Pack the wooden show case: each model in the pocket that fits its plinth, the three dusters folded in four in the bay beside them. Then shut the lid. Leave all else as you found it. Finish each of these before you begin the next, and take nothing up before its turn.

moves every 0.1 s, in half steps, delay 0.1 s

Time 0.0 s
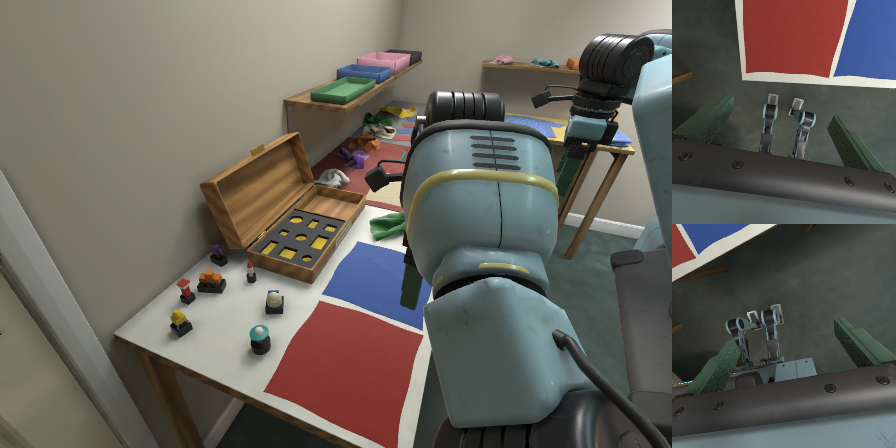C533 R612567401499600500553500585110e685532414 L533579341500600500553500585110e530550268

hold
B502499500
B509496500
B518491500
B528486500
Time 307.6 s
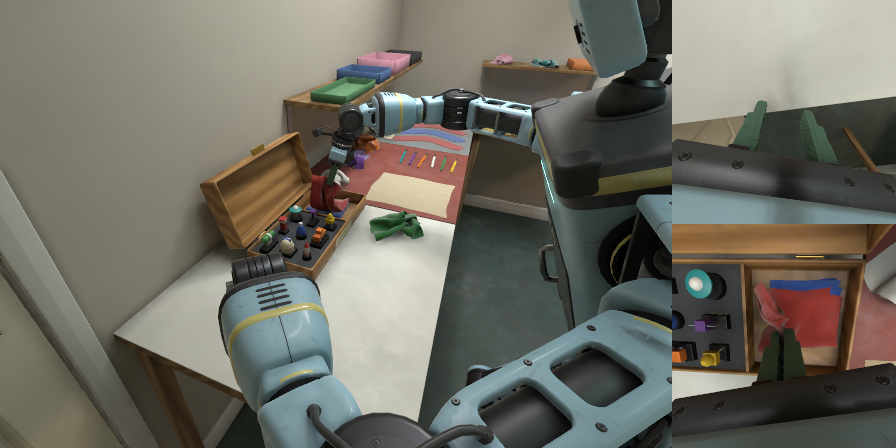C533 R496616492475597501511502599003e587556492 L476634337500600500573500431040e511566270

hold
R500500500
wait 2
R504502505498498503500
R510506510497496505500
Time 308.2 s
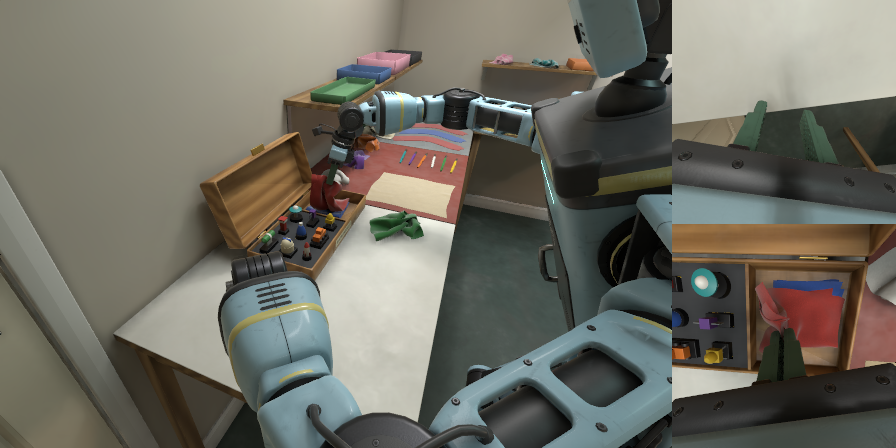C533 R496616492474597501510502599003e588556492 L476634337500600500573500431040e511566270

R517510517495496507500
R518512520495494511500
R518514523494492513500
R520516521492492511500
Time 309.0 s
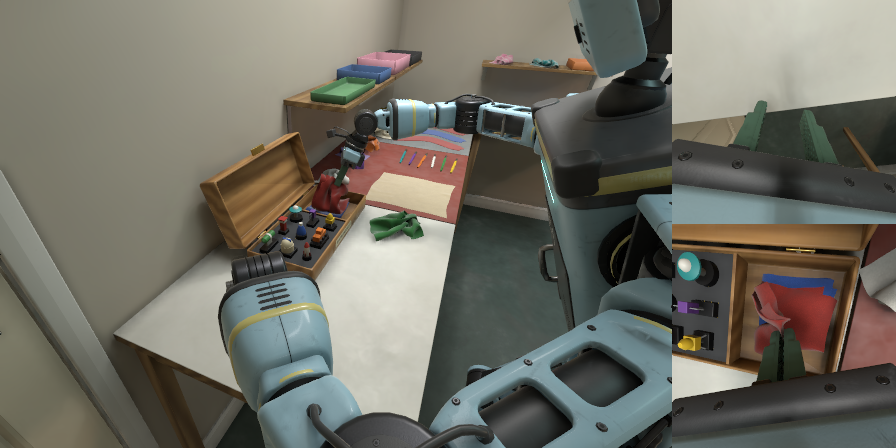C533 R503622500462592489500511599003e601562499 L476634337500600500573500431040e511566270

R510522517495494507500
R509520516495496504500
R506514512495498504500
R504510508498498503500
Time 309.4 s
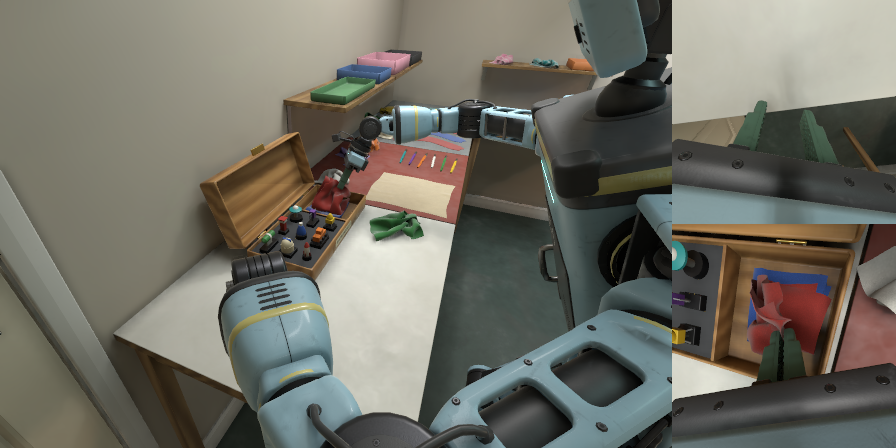C533 R505627504459590484496515599003e603565499 L476634337500600500573500431040e511566270

R502506504
hold
hold
hold
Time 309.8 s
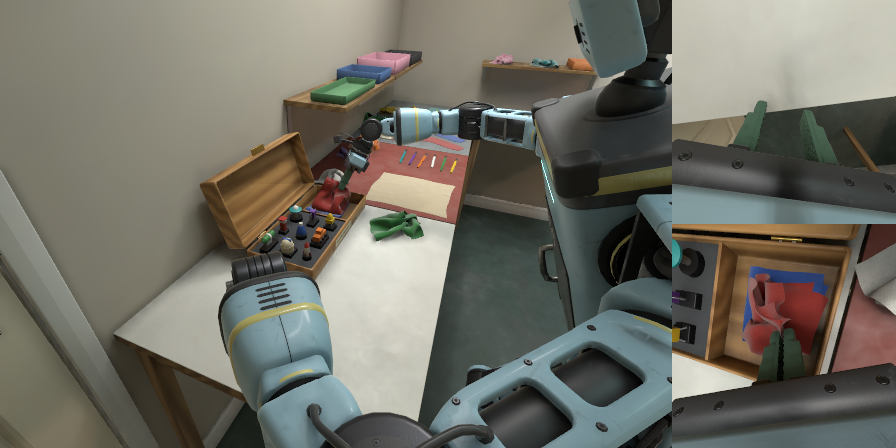C533 R505628505458589484495516599003e603565499 L476634337500600500573500431040e511566270

hold
R499506502
R498512503500504497500
R497518505499506494500
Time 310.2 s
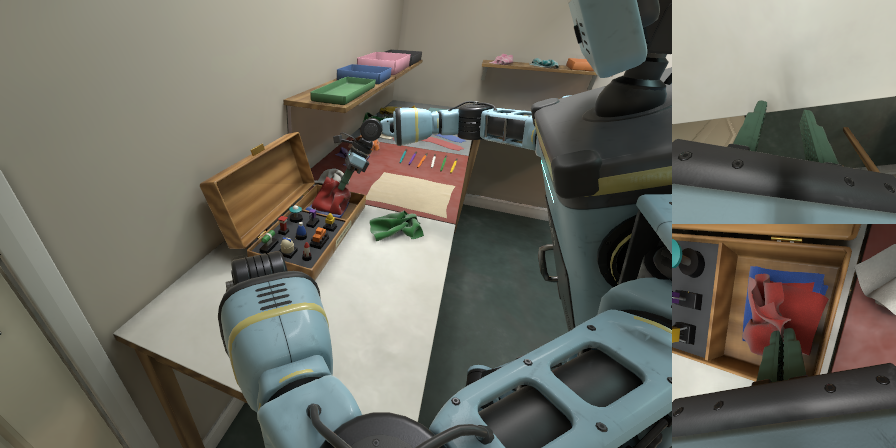C533 R505628505458589484495516599003e603566499 L476633337500600500573500431040e511566270

R497522505499508492500
R497526505499508492500e478502490
R494526505497510493500e478502490
R492524504497512493500
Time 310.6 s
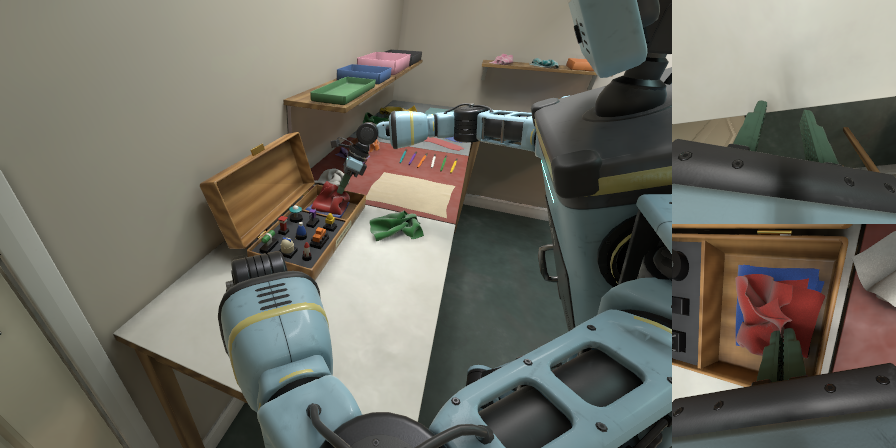C533 R504633506462591485502517599003e598567497 L476633337500600500573500431040e511566270

R493524503499512492500
R493520503499510492500
R494518501497508493500
R496516499498506496500
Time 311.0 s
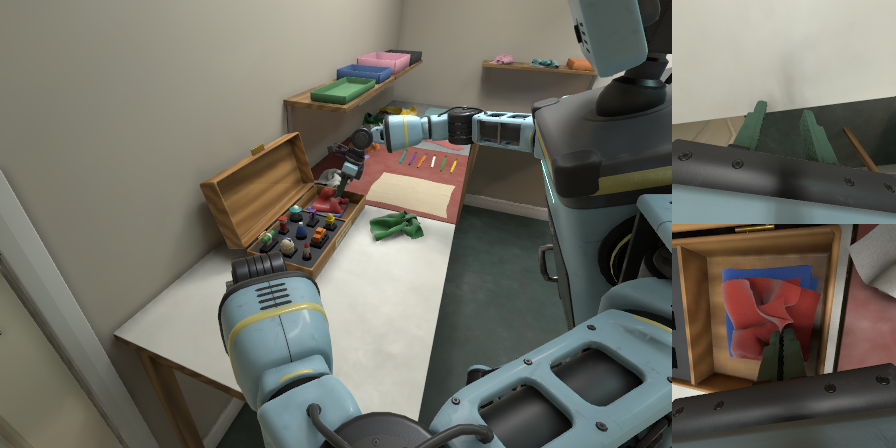C533 R503638507467593486511518598003e593569494 L476634337500600500573500431040e511566270

R497510500500504497500
hold
R500502500
R500502500500502500500
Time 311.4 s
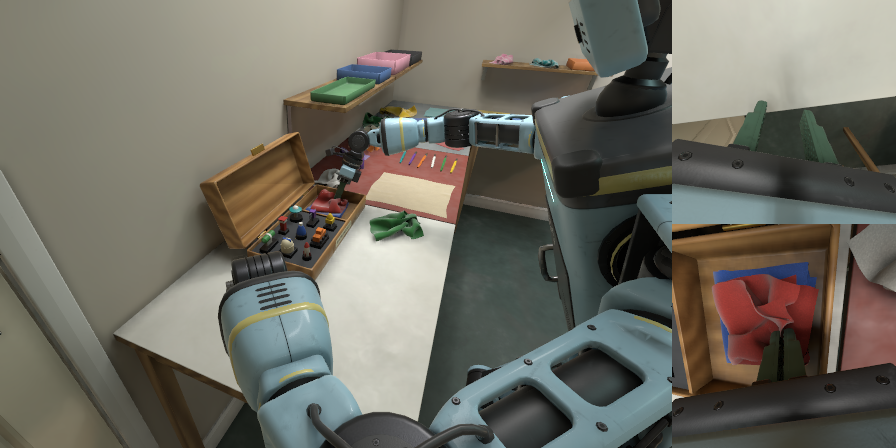C533 R502640507468594487514519597003e592569493 L476634337500600500573500431040e511566270

hold
hold
hold
R499502504500498500521
R501502508501500498500
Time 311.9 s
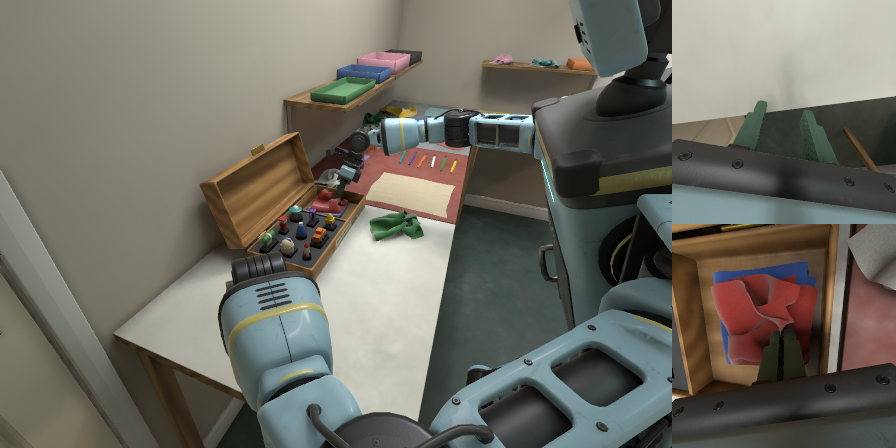C533 R502640507468594487514519597003e592569493 L476634337500600500573500431040e511566270

R503502510506506495500
R503498510510512490500
R503496507511514488500
R501490506510516490500
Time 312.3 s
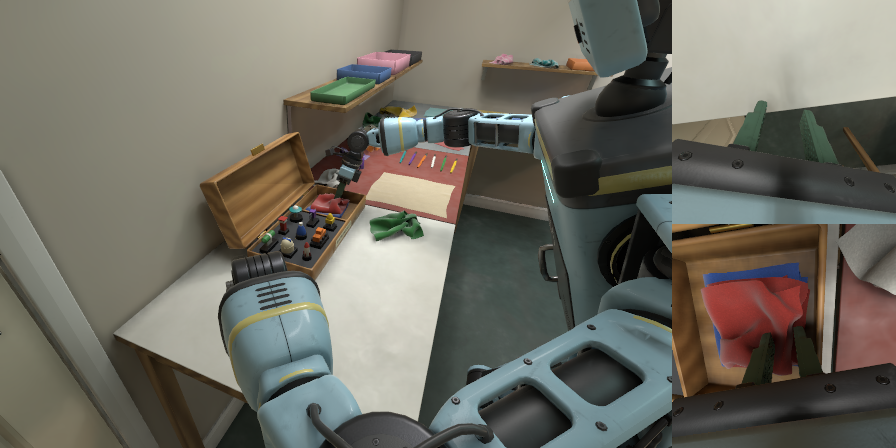C533 R503640509472596493520513597024e590568492 L476634337500600499573500431040e511566270

R503474502507510493500
R504454498503504495500
R504440491505508493500
R502436480508514489500e494456501
